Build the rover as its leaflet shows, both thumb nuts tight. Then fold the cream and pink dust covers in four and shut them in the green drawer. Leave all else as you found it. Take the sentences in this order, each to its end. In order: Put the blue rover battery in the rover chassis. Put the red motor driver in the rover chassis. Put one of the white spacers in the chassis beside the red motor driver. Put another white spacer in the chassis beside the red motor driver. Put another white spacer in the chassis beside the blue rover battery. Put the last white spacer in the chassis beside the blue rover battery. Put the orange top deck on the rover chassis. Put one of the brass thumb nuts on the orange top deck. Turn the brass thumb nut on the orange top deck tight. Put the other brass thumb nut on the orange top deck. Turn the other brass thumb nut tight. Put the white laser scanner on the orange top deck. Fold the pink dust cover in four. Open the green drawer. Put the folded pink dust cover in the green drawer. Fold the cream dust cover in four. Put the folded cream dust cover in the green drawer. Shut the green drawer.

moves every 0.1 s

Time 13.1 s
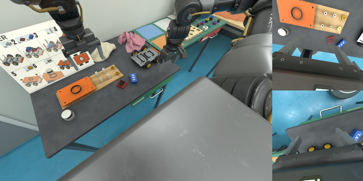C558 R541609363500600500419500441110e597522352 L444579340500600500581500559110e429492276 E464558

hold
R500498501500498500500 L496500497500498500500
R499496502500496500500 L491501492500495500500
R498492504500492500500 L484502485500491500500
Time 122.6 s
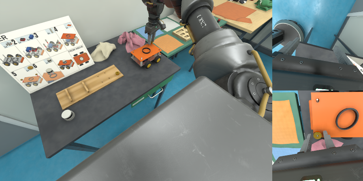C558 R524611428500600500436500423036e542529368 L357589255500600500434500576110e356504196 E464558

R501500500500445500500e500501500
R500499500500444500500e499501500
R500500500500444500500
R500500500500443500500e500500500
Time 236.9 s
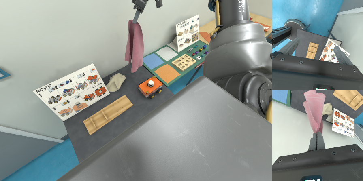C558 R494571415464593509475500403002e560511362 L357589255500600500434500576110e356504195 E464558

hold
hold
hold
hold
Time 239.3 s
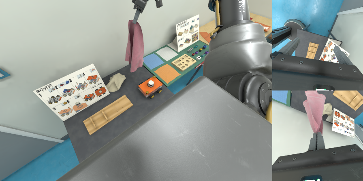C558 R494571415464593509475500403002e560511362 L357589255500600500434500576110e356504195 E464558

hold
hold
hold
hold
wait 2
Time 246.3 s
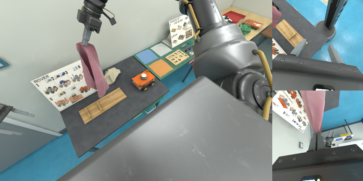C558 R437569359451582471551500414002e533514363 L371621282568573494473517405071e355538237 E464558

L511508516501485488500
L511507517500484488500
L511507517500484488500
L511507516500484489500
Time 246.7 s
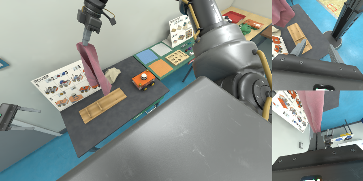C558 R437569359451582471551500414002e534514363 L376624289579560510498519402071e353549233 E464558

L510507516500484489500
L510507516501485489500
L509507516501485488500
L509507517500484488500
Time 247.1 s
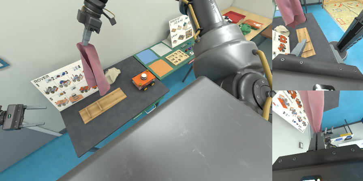C558 R437569359451582471551500414002e534514364 L379627295583549526519518404071e352562226 E464558

L509507517500484489500
L509507517500484489500
L509507517501484488500
L508507517501484488500
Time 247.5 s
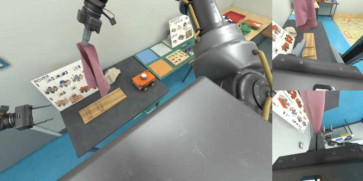C558 R437569359451582471551500414002e534514363 L383630302583535544543512410071e354576218 E464558

L509507517500484488500
L508507516500484489500
L508507516500485489500
L506505513501487491500
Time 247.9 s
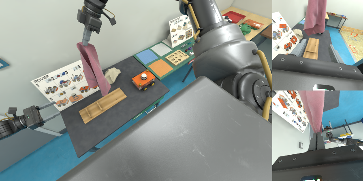C558 R437569359451582471551500414002e534514363 L386633309576522562563503422071e359590210 E464558

L505503509501491494500
L502502504500495497500
L501501502
hold
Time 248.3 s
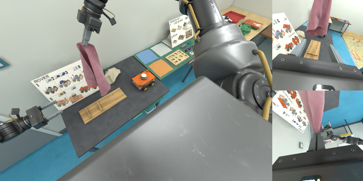C558 R437569359451582471551500414002e534514364 L387634312571518568569500428071e362595207 E464558

hold
hold
hold
hold
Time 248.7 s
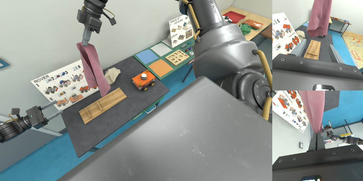C558 R437569359451582471551500414002e534514363 L387634312571518568569500428071e362595207 E464558

L501500499
hold
hold
hold
E507498
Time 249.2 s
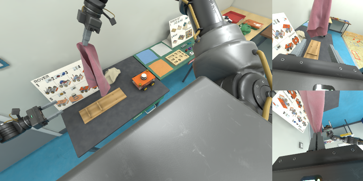C558 R437569359451582471551500414002e534514363 L387634311571518568569500428071e362595207 E464558

E529493
E561485
E588478
E600475
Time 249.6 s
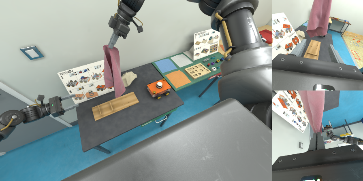C554 R472570369445582485527500404002e567515348 L412635336586518547548500412071e360596242 E479554

E590478
E562485
hold
hold
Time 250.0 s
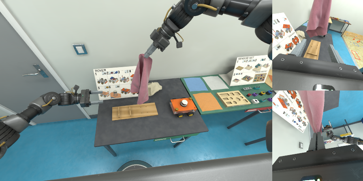C550 R510571370443582500501500400002e595516324 L442636354596518523523500403071e368598277 E495550

hold
hold
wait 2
L506499498500497500495
L513499495500493500490
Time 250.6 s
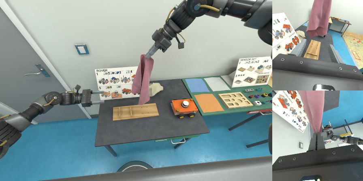C550 R511571369443582500500500400002e596516323 L444636354596518523523500403071e368598276 E495550

L522498492500489500500
L529495490500486500496
L534494488500483500500
L534494488500482500495
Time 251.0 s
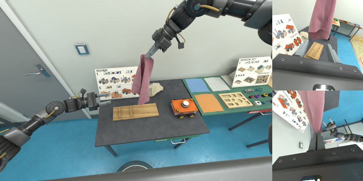C550 R511571370443582500500500400002e596516324 L455635350590519541541500409056e368608265 E495550

L534495488500482500500e511524474
L534495488499482500496
L534495488499482500500
L533496488500483501496
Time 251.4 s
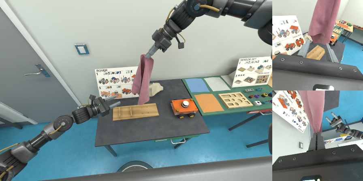C550 R511571369443582500500500400002e596516324 L469633345576519562563499422047e375618255 E495550

L533496488500483501500
L532497491500483500495
L531500500500485500500
L529503511500488500497
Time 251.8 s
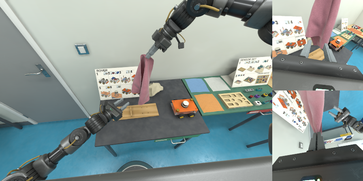C550 R511571370443582500500500400002e596516324 L481632342562520576578499437038e393632247 E495550

L528506520500490500500
L526507525500492500500
L520506521500494501500
L513504515500496500500
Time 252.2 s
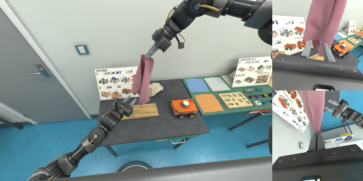C550 R511571369443582500500500400002e595516323 L492634351551520584586500448035e412637250 E495550

L507502507500498500500
hold
hold
hold
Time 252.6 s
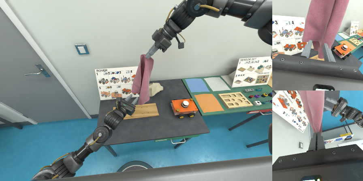C550 R511571370443582500500500400002e596516324 L494635353549520585587500450035e415638251 E495550

hold
hold
hold
hold
hold
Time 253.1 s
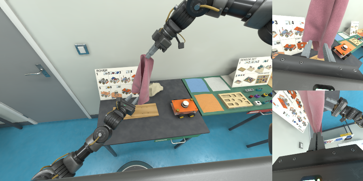C550 R511571370443582500500500400002e595516324 L494635353549520585587500450035e415638251 E495550

hold
hold
L501501501
L503502503
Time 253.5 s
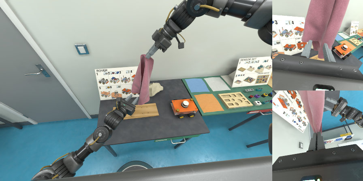C550 R511571370443582500500500400002e596516324 L495635353549520585587500450035e415638251 E495550

L505504505
L506506507
L507507508
L507507509
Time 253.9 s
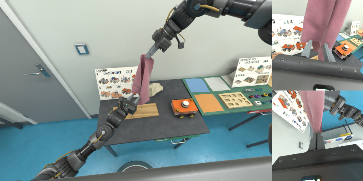C550 R511571370443582500500500400002e596516324 L497638356549520585587500450035e418638253 E495550

L507505510
L507503510
L507500510
L506499511
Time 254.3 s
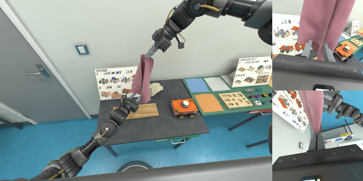C550 R511571370443582500500500400002e596516324 L500639360549520585587500450035e421637256 E495550

L506497512
L506498511
L505498508
L503499505
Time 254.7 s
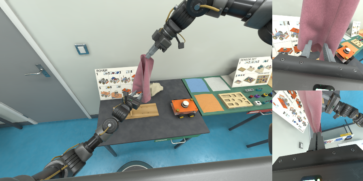C550 R511571369443582500500500400002e595516323 L502638365549520585587500450035e424636260 E495550

L501499502
hold
L500500500
hold
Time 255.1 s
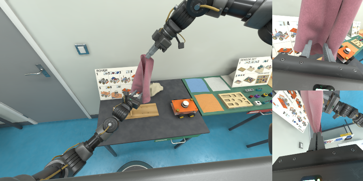C550 R511571370443582500500500400002e596516324 L503638365549520585587500450035e425636261 E495550

hold
hold
hold
hold
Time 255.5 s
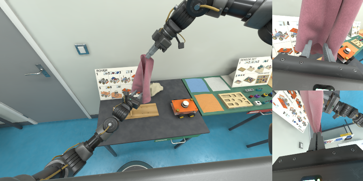C550 R511571369443582500500500400002e595516324 L503638365549520585587500450035e425636261 E495550

hold
hold
hold
hold
hold
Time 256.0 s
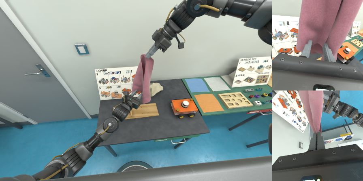C550 R511571369443582500500500400002e596516324 L503638365549520585587500450035e425636261 E495550

hold
hold
hold
hold
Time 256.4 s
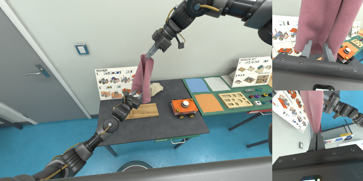C550 R511571370443582500500500400002e596516324 L503638365549520585587500450035e425636261 E495550

hold
hold
hold
hold
hold
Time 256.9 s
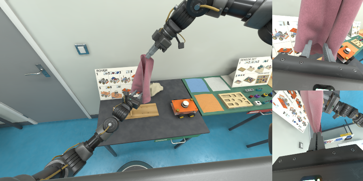C550 R511571370443582500500500400002e596516324 L503638365549520585587500450035e425636261 E495550

hold
hold
hold
hold
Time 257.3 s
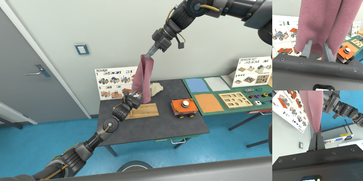C550 R511571370443582500500500400002e596516324 L503638365549520585587500450035e425636261 E495550

hold
hold
hold
hold
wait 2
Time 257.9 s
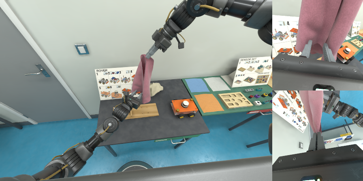C550 R511571370443582500500500400002e596516324 L503638365549520585587500450035e425636261 E495550

hold
hold
hold
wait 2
L498499496500500500506
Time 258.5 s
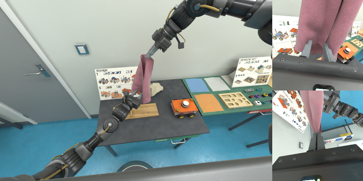C550 R511571370443582500500500400002e596516324 L503638365549520585587500450035e425636261 E495550

L496498492500500500511
L492497487
L490496483500500500503e486503489
L489495481
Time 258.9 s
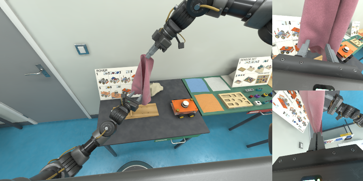C550 R511571369442582500500500400002e595516324 L500637360549520585587500450049e421637257 E495550

L489495482499501498500
R500498499 L491495486497503495500
R500498499 L493497490495505492500
R500496498 L496498494493507489500
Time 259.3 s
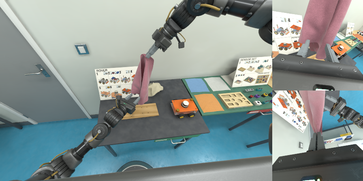C550 R511570369443582500500500400002e596516324 L496635354555520581584490446049e414637254 E495550

R500495498 L497497496492508487500
R500492497 L497497497492509487500
R500491495 L497497496492509487500
R500489494 L496497496492509487500
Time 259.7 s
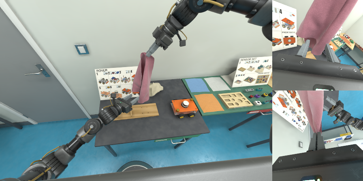C550 R511567368443582500500500400002e596514322 L495634352568518571573468439049e406634257 E495550

R501489494 L497497496492509487500
R501488494 L497496497492509487500
R501488494 L497496497492509487500
R500487494 L496496496492509487500
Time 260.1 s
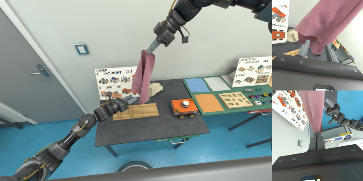C550 R511562365443582500500500400002e597512321 L494632351579512560557449436049e400631259 E495550

R500487493 L496496496492509487500
R500488493 L496497496492509487500
R501488494 L496496496492508487500
R501487494 L496496496492508487500
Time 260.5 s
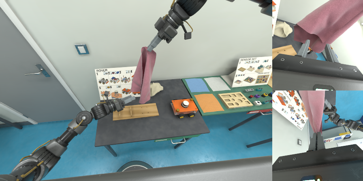C550 R511557363443582500500500400002e598509320 L492631349587502550538432437049e398629262 E495550

R501487494 L496495496492509486500
R500488494 L496495497492509486500
R500488494 L495495497492509487500
R500487493 L495496496492509487500
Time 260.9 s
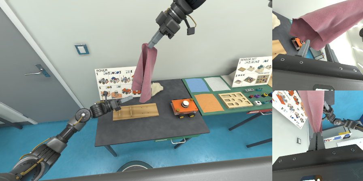C550 R511552360443582500500500400002e598507318 L490629348592490539516420442049e397628264 E495550

R501487493 L495495496492509487500
R501488494e501490494 L495495496492508487500
R501487494 L495495497492508487500
R500488494 L495495496492509487500
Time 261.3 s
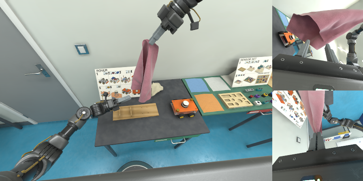C550 R512547358443582500500500400002e599503316 L488627346593477529493413452049e399628266 E495550

R500488494 L495495497492509487500
R500489494 L494495497492509487500
R500490495 L494495497492508486500
R500492496 L494495497492508486500
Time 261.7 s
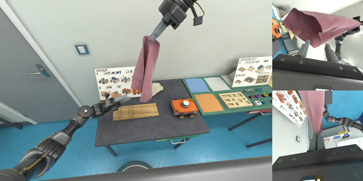C550 R512543356443582500500500400002e599501314 L485625345590462522471411465049e401627270 E495550

R500493497 L495495497492509487500
R500495497 L494495497493509487500
R500497498 L494495497492509487500
L493496497492508487500
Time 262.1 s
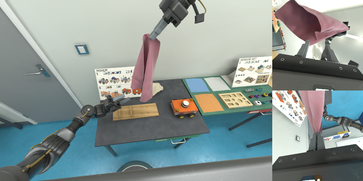C550 R512541355443582500500500400002e599500314 L483623344584448516451415479049e405626273 E495550

L494495498492508487500
L497495498493508488500
L501496499494507490500
L509498500496504494500
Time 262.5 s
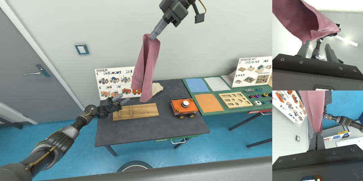C550 R512541355443582500500500400002e599500314 L481621343577437514438422492049e409626277 E495550

L517498501498502497500
L522499501
L522500501
L517501501
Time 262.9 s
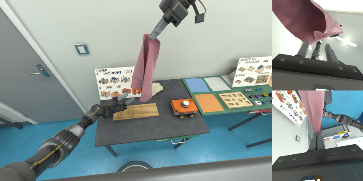C550 R512541355443582500500500400002e599500314 L490621344575435513435424495049e415626279 E495550

L512500501
hold
L502500500
hold
hold
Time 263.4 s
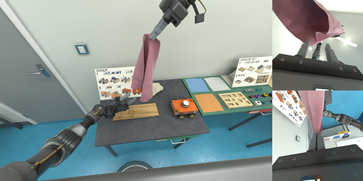C550 R512541355443582500500500400002e599500314 L493621344575435513436424495049e417626280 E495550

hold
L502497501
L505494502
L509490503
L512488503
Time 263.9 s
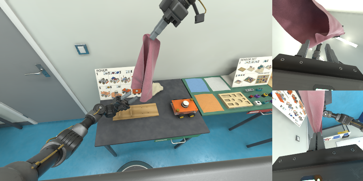C550 R512541355443582500500500400002e599500314 L495619345575435513436424494049e419626280 E495550

L514487504
L513487504
L512488504
L510490503
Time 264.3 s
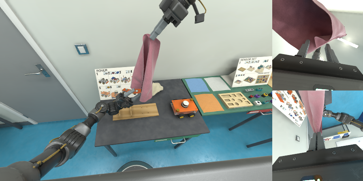C550 R512541355443582500500500400002e599500314 L500614347575436513436424495049e422626280 E495550

L508492502
L506494501
L506494501
L505494501
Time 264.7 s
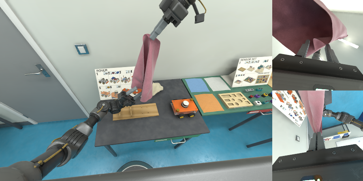C550 R512541355443582500500500400002e599500314 L503611347575436513436424495049e425626280 E495550

L504493500
L503493500
L502492500
L501492500
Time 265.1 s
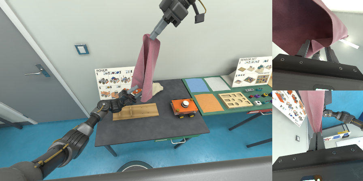C550 R512541355443582500500500400002e599500314 L504608348575436513436424495049e426627280 E495550

L500493500
L500496500
L500498500
hold
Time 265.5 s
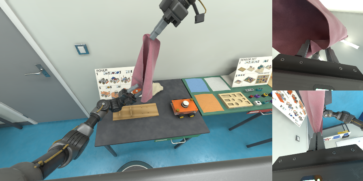C550 R512541355443582500500500400002e599500314 L504606348575436513436424495049e426627279 E495550

hold
hold
hold
hold
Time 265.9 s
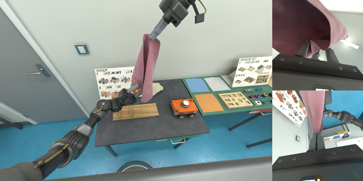C550 R512541355443582500500500400002e599500314 L504606348575436513436424495049e426627279 E495550

L500499500500500500494
L500498500500500500488
hold
L499498500500500500485
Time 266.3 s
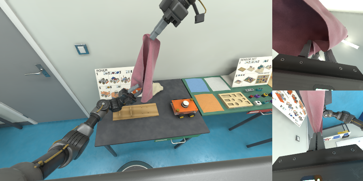C550 R512541355443582500500500400002e599500314 L504605348575436513436424495037e426627279 E495550

L499498500
L499498500500500500494
L500498500
L500498500500500500493
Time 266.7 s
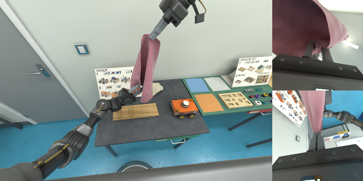C550 R512541355443582500500500400002e599500314 L504605348575436513436424495026e426627279 E495550

L500498499
L499498499500500500494
L499498500
hold
